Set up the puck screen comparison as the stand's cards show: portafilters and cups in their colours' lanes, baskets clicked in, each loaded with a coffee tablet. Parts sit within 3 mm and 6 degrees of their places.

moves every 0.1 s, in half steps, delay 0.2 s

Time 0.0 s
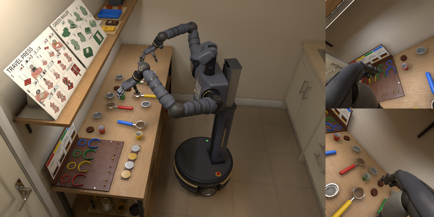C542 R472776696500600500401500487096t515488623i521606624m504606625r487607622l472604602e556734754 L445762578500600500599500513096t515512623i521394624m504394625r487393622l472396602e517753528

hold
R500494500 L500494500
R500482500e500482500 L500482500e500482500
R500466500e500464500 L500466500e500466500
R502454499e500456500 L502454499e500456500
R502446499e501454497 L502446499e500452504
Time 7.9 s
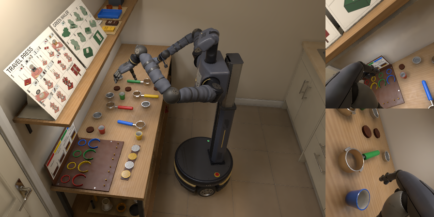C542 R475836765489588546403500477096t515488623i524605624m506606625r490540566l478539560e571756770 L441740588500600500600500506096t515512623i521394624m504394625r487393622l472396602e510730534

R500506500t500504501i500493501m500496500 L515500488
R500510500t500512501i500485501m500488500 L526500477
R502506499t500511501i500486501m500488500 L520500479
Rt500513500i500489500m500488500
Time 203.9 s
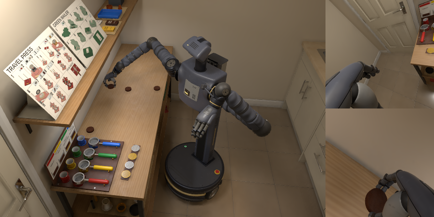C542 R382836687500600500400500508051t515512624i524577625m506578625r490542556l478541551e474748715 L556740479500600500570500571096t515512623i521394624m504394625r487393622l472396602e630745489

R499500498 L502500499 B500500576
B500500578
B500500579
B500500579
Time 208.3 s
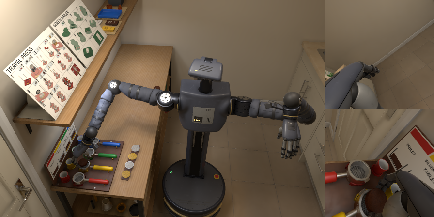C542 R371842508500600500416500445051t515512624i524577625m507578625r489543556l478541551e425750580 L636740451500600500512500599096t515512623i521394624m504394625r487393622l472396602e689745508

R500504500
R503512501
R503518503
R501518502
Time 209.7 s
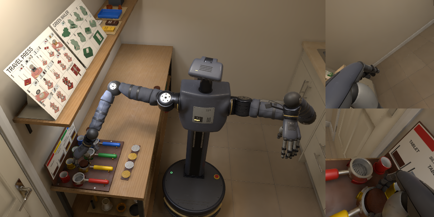C542 R371845509500600500416500445054t515510624i524579625m507579625r489543556l478541551e424751579 L636740451500600500512500599096t515512623i521394624m504394625r487393622l472396602e689745508

Rt500495500i500508500m500509500r500500503l500499503
Rt500497500i500506500r500499504
Rt500499500m500504500r500498507l501498506
Rl501499503
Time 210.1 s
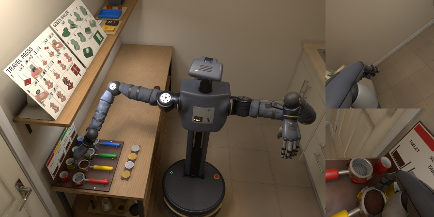C542 R371846509500600500416500445066t515506624i524586625m507587625r490542558l478541553e424751579 L636740451500600500512500599096t515512623i521394624m504394625r487393622l472396602e689745508

Rt500501500r500500503
Rr500500502l500500502
Rr500500502
R500498500
Rm499499500r500500502l501500502
R500494500r500499501
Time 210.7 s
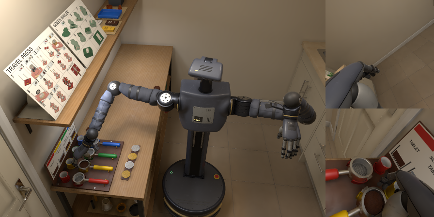C542 R371846509500600500416500445067t515506624i524587625m507588625r490541565l478539558e424751579 L636740451500600500512500599096t515512623i521394624m504394625r487393622l472396602e689745508

R500490500
R500480500
R501470502
R501466502
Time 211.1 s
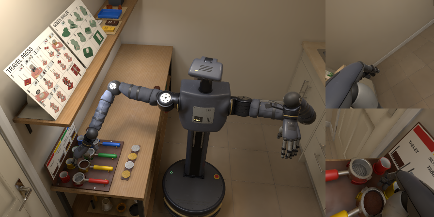C542 R371844509500600500416500445066t515506624i524587625m506587625r490540566l479539559e425750580 L636740451500600500512500599096t515512623i521394624m504394625r487393622l472396602e689745508

R500468500
R500480500
hold
L500500500
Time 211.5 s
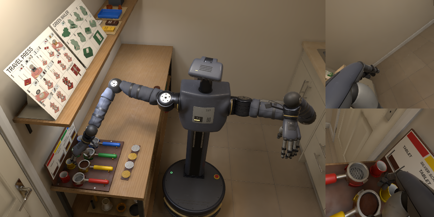C542 R371837509500600500416500445066t515506624i524587625m506587625r490540566l479539559e426748583 L636740451500600500512500599096t515512623i521394624m504394625r487393622l472396602e689745508

hold
hold
Rt500498500i499503500m500495499
Rt500492501i496509501m499479491
Rt500486500i493514500m499460469
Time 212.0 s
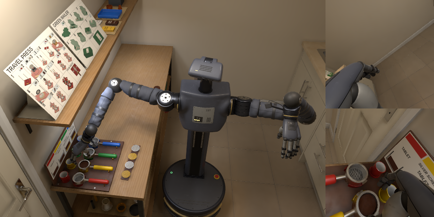C542 R371837509500600500416500445066t515506624i524588625m506586625r490540566l479539559e426748583 L636740451500600500512500599096t515512623i521394624m504394625r487393622l472396602e689745508

Rt500485499i493514498m500464460
Rt500490498m501480461
Rm501494482
Rm501498493
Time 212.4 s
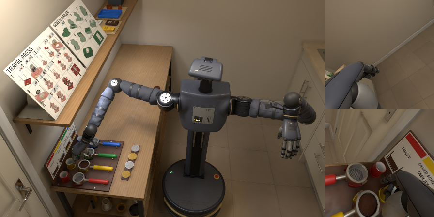C542 R371837509500600500416500445069t515490624i516603625m505545584r490540566l479539559e426748583 L636740451500600500512500599096t515512623i521394624m504394625r487393622l472396602e689745508

Rm500500496
R502500499t500503501i499496501
R518500497500502500500t500511501i499488501
R538500494i499488500
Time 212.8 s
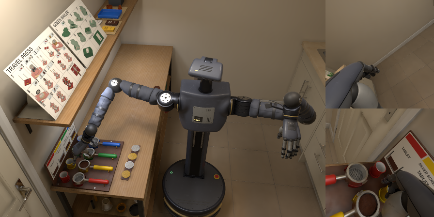C542 R371837508500600500416500446068t515490624i515600625m506544574r490540566l479539559e426748583 L636740451500600500512500599096t515512623i521394624m504394625r487393622l472396602e689745508

R567498489500504500500t500511500i500491499
R589498485500506500500t500509496i500491489
R602500480500506500500t500511489i500492488e504506511
R606502481502508499500t500509488i500497492e501512508
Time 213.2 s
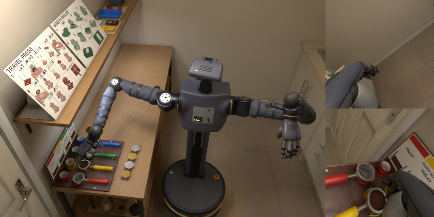C542 R384837506500600500415500448047t515503624i515587624m506544574r490540566l479539559e427747585 L636740451500600500512500599096t515512623i521394624m504394625r487393622l472396602e689745508

R608500480502508499500t500502494i500498493
R607500478500508500500t500502495i500499498
R608506480500508500500t500505498i501495498m500500499
R608512480502508499500t500502496i500499499m501500500
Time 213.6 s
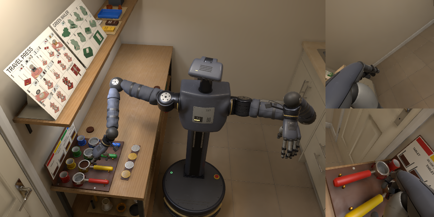C542 R408837502499600500412499453037t515511614i515581612m506544574r490540566l479539559e426750585 L636740451500600500512500599096t515512623i521394624m504394625r487393622l472396602e689745508

R604524481501506497500t500504499i500496499m500500499r500500499
R598538482499506498500t501508499i501492498m500500497r500500497l500500497
R580558484500508500500t500499499i500502499m500500501r500500501l500500501
R560570488502506499500r500500501l500500501
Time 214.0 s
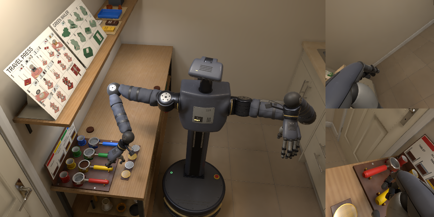C542 R430842498500600500409500458029t515517611i516576611m506544573r490540565l479539559e422755573 L636740451500600500512500599096t515512623i521394624m504394625r487393622l472396602e689745508

R534564493502504499500m500500502
R513548499i500502500
R503526501
R501508502
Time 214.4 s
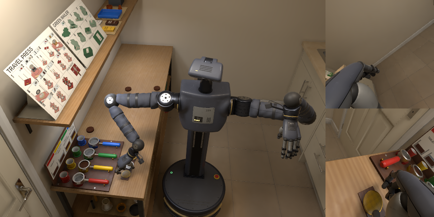C542 R439855496500600501408500461034t515514609i515580610m506544574r490540566l479539560e421762559 L636740451500600500512500599096t515512623i521394624m504394625r487393622l472396602e689745508

hold
hold
R500502500
R498504501
R498508501
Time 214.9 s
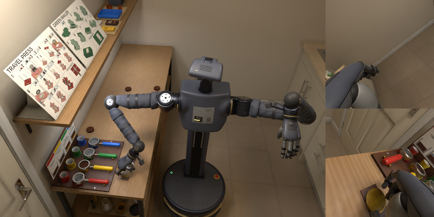C542 R439856496500600501408500461034t515514609i515580610m506544574r490540566l479539560e421763558 L636740451500600500512500599096t515512623i521394624m504394625r487393622l472396602e689745508

R500512500
R501514502
R498512501
R500508500
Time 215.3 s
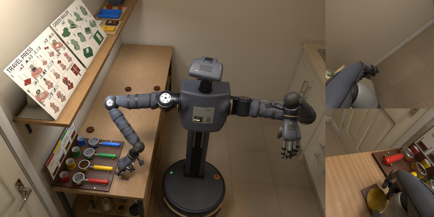C542 R439858496500600501408500461034t515514609i515580610m506544574r490540566l479539560e421764557 L636740451500600500512500599096t515512623i521394624m504394625r487393622l472396602e689745508

hold
hold
hold
Rt500504499i500496499
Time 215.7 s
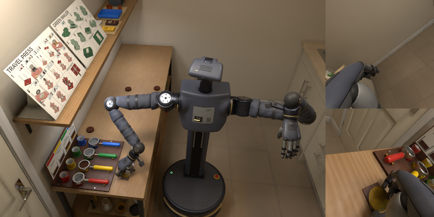C542 R439859496500600501408500461034t515514609i515580610m506544574r490540566l479539560e421764556 L636740451500600500512500599096t515512623i521394624m504394625r487393622l472396602e689745508

Rt500505499i500494499m500500497r500501498l500500498
Rr500500497
Rt501504499m500500497l501500497
Rm500500497r500500497
Rl501501498
Ri500497499m500500498r500501498
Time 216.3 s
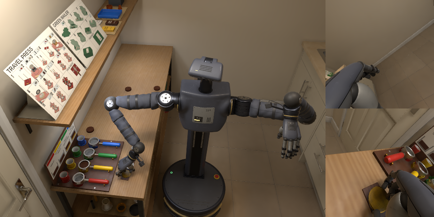C542 R439859496500600500408500461030t515516608i516578609m506544570r490540563l479539557e421764556 L636740451500600500512500599096t515512623i521394624m504394625r487393622l472396602e689745508

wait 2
R500500500
hold
R500496500
R500494500
R500490500
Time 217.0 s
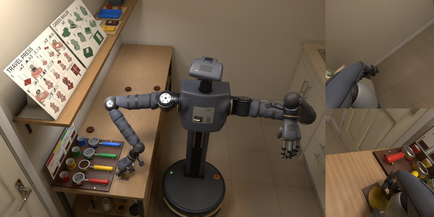C542 R439859496500600501408500461030t516516608i516577609m506544569r490541561l479540555e421764557 L636740451500600500512500599096t515512623i521394624m504394625r487393622l472396602e689746508

R498488501
R498488501
R500492500
R500496500
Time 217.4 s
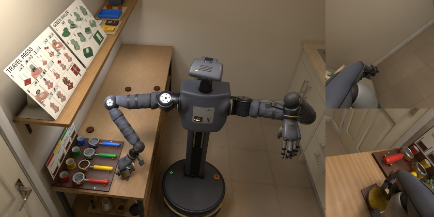C542 R439856496500600501408500461030t516516608i516577609m506544569r490541561l479540555e421763558 L636740451500600500512500599096t515512623i521394624m504394625r487393622l472396602e689745508

hold
hold
hold
R500480500
R497458503
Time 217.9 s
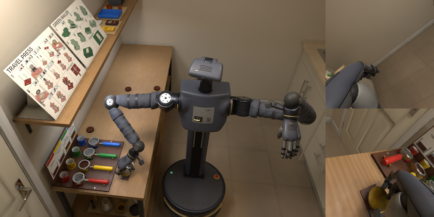C542 R439856496500600501408500461030t516516608i516577609m506544569r490541561l479540555e421763558 L636740451500600500512500599096t515512623i521394624m504394625r487393622l472396602e689745508

R483434511
R469418518
R448422531e518460598
R428436542
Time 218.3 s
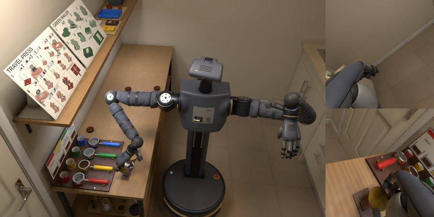C542 R435843498500600501408500461030t516516608i516577609m506544569r490541561l479540555e422756569 L636740451500600500512500599096t515512623i521394624m504394625r487393622l472396602e689745508

R414458550
R406474555
R404488556
R403496554e531478552
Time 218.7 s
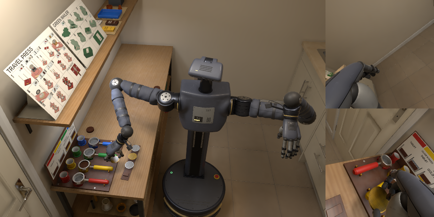C542 R418833509500600501408500461030t516516608i516577609m506544569r490541561l479540555e429748590 L636740451500600500512500599096t515512623i521394624m504394625r487393622l472396602e689746508

R404500556
R402502557
R402506557
R406512555
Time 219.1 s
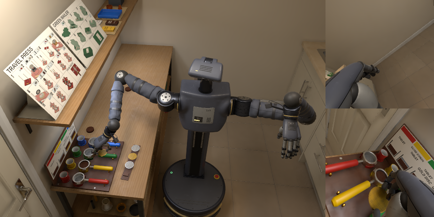C542 R396833521500600501408500461030t516516608i516577609m506544569r490541561l479540555e434743598 L636740451500600500512500599096t515512623i521394624m504394625r487393622l472396602e689746508

R413526553
R425540546
R449544530
R475540514
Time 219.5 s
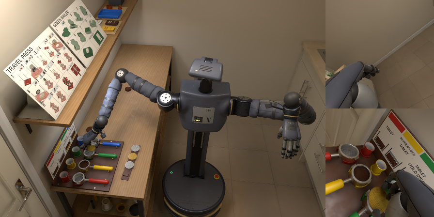C542 R378838532500600501408500461030t516516608i516577609m506544569r490541561l479540555e434741597 L636740451500600500512500599096t515512623i521394624m504394625r487393622l472396602e689746508

R493522503
R500506500
hold
hold
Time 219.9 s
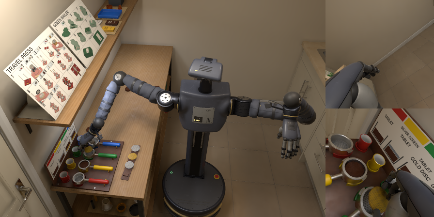C542 R374844534500600501408500461030t516516608i516577609m506544569r490541561l479540555e432744595 L636740451500600500512500599096t515512623i521394624m504394625r487393622l472396602e689746508

R499508498
R497516499
R499518498
R499514498
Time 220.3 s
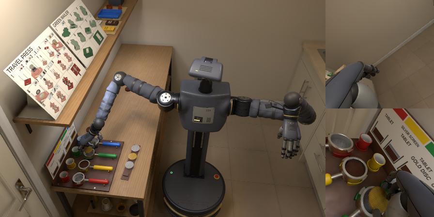C542 R374846534500600501408500461030t516516608i516577609m506544569r490541561l479540555e431745594 L636740451500600500512500599096t515512623i521394624m504394625r487393622l472396602e689746508

R500512500
R501512502
R500508500
hold
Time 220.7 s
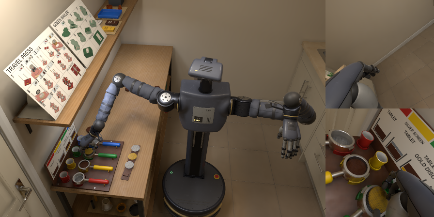C542 R374848534500600501408500461030t516516608i516577609m506544569r490541561l479540555e431747593 L636740451500600500512500599096t515512623i521394624m504394625r487393622l472396602e689746508

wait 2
Ri500498500
R502498499t500500503i500501503m500500502r500500502l500500501
Rt499496505i499504505m500500505r500499504l500499503
Rt499495504i499506505m500500505r500499505l500499504
Rt500495503r500500502
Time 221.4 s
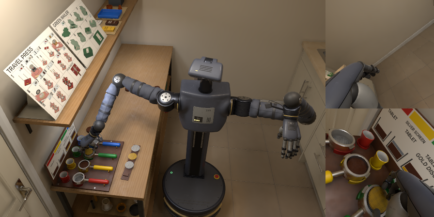C542 R374849534500600501408500461031t515515611i515579612m506544571r490540563l479540557e430747593 L636740451500600500512500599096t515512623i521394624m504394625r487393622l472396602e689746508

Rt499497502r500500501
R498502501t500498501i500504501m500500501
R498500501t499499501i500504501
hold
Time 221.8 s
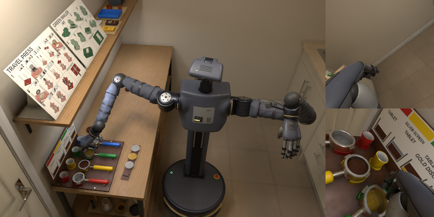C542 R374848534500600500408500461037t515511614i515582615m506544574r490540566l479539559e431747593 L636740451500600500512500599096t515512623i521394624m504394625r487393622l472396602e689746508

R498498501t500499500i500501500
R499492503i500499500e503502507
R500482500i500498500
R500474500
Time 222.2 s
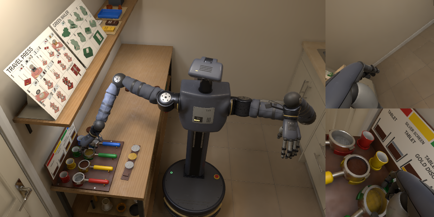C542 R374848534500600501408500461039t515511614i515585615m506544574r490540566l479539559e431746594 L636740451500600500512500599096t515512623i521394624m504394625r487393622l472396602e689745508

R500470500
R502470499
R502472499
R500480500
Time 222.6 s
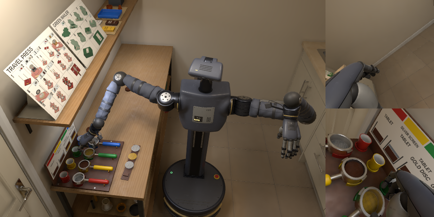C542 R374841534500600501408500461039t515510614i515583615m506544574r490540566l479539560e432743596 L636740451500600500512500599096t515512623i521394624m504394625r487393622l472396602e689745508

hold
hold
hold
R500482500500496500500t500503498i500499500
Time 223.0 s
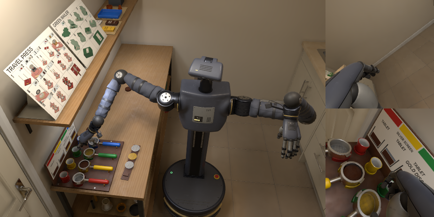C542 R374839534500600501408500461039t515510614i515583615m506544574r490540566l479539560e433742596 L636740451500600500512500599096t515512623i521394624m504394625r487393622l472396602e689745508

R504460499500488500500t500506499i500495499m500500499r500500499l500500499
R520434497500476500500t500502497i500497495m500499500r500500501l500499500
R539420489499466498500t500502500i500497500m500500499r500501500l501500500
R568422481499456498500t501507499i501493499m500500497r500501498l500500498
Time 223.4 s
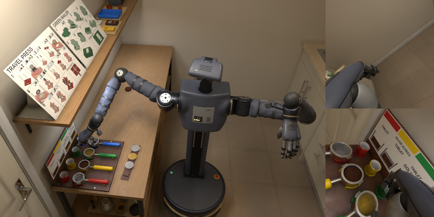C542 R377828533500600501414500450032t515514612i515579612m506543574r490540566l479539559e436735598 L636740451500600500512500599096t515512623i521394624m504394625r487393622l472396602e689745508

R592438471500450500500t500501500i500499499m500501500r500501500l500501500e542430510
R606460468500448500500t500505499i501495497m500500499r500500499l500500499e537452514
R612480468499448498500t500508498i501492496m500500497r500500497l501500497e530474516
R616494466499446498500t500496498i500504499m500500501r500499501l500500501
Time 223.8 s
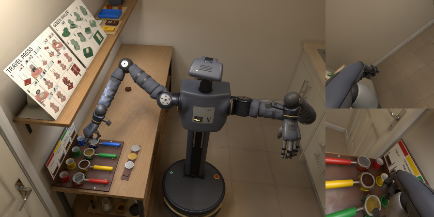C542 R397816527499600501437500422026t515518611i516575611m506544573r490541565l479539558e444720599 L636740451500600500512500599096t515512623i521394624m504394625r487393622l472396602e689745508

R618502466499444498500r500500502
R618514466499444498500r500500502l500500502
R614528467499444498500r500500501l500500501
R602552470499446498500
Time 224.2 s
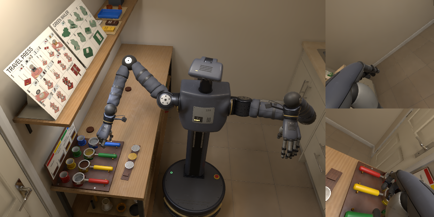C542 R419817521499600501469500405032t515514609i516579611m506544574r490540566l478539559e447722604 L636740451500600500512500599096t515512623i521394624m504394625r487393622l472396602e689746508

R588574473499446498500
R567594479499448498500
R547606484500450500500
R531608490500454500500
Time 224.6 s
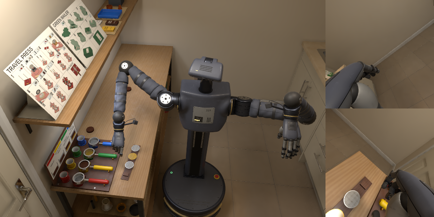C542 R438832515500600500509500400034t515514609i516580611m506544574r490540566l478539560e438733600 L636740451500600500512500599096t515512623i521394624m504394625r487393622l472396602e689746508

R518598495500460500500
R508574499500472500500
R503550501501486502500
R501526502501494502500
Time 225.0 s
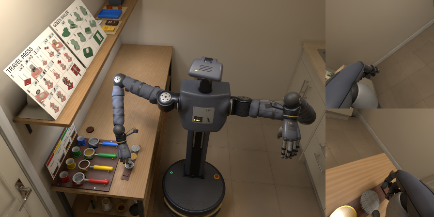C542 R442853514500600500537500407034t515514609i516580611m506544574r490540566l478539560e430751593 L636740451500600500512500599096t515512623i521394624m504394625r487393622l472396602e689746508

hold
hold
hold
hold
R500502500
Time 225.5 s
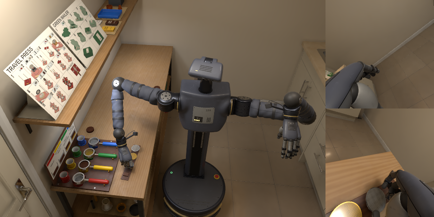C542 R442856514500600501539501408034t515514609i516580611m506544574r490540566l478539560e429753592 L636740451500600500512500599096t515512623i521394624m504394625r487393622l472396602e689746508

R502506499
R501510497
R500514500
R500514500
R500510500
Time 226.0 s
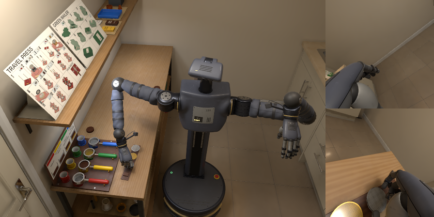C542 R442857514500600501539501408034t515514609i516580611m506544574r490540566l478539560e428753590 L636740451500600500512500599096t515512623i521394624m504394625r487393622l472396602e689746508

R500506500
hold
hold
Rt500501501i500498500
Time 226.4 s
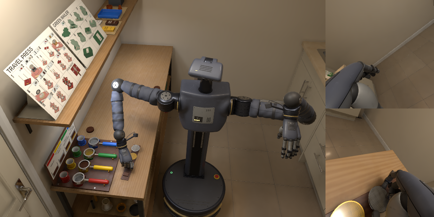C542 R442859514500600501539501408034t515514610i515580610m506544574r490540566l479539559e428754590 L636740451500600500512500599096t515512623i521394624m504394625r487393622l472396602e689746508

Rt500505500i500495499m500500499r500500499l501500499
Rm500500497r500500497l501500497
hold
Rm500500497r500500497
Rm500500497r500501498l500501498
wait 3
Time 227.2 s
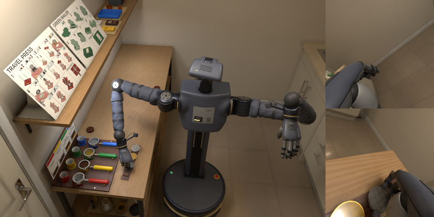C542 R442859514500600501539501408032t515514610i515579610m506544569r490541562l479540555e428754590 L636740451500600500512500599096t515512623i521394624m504394625r487393622l472396602e689746508

hold
R500500500
R500498500
R500496500
R500494500
R500490500r500500499
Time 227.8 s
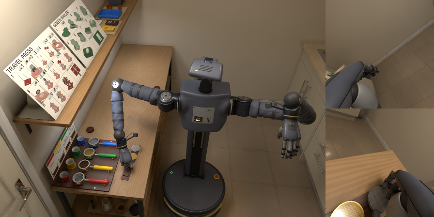C542 R442859514500600501539501408031t515516610i515578610m506544569r490541562l479540555e428754590 L636740451500600500512500599096t515512623i521394624m504394625r487393622l472396602e689746508

R500488500
R500488500
hold
hold
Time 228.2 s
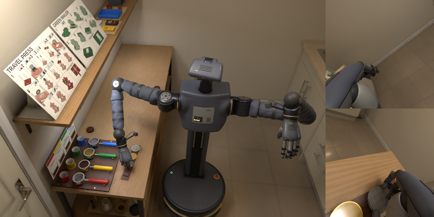C542 R442856514500600501539501408031t515516610i515578610m506544569r490541561l479540555e429753591 L636740451500600500512500599096t515512623i521394624m504394625r487393622l472396602e689746508

hold
R497480499500504500500
R492460497500510500500
R472442494500520500500
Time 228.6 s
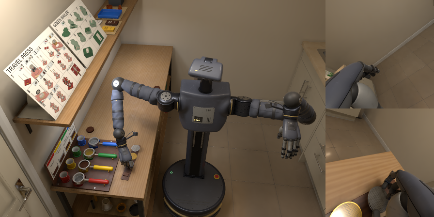C542 R442855514500600501538501407031t515516610i515578610m506544569r490541561l479540555e429752592 L636740451500600500512500599096t515512623i521394624m504394625r487393622l472396602e689746508

R448432488500530500500
R422442481500536500500
R405460476499538498500
R398478475500538500500
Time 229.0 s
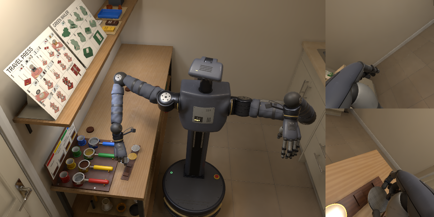C542 R432842511500600501519501402031t515516610i515578610m506544569r490541561l479540555e432744596 L636740451500600500512500599096t515512623i521394624m504394625r487393622l472396602e689746508

R398490475500538500500
R400498474500538500500
R401500476499538503500
R400500478499538503500
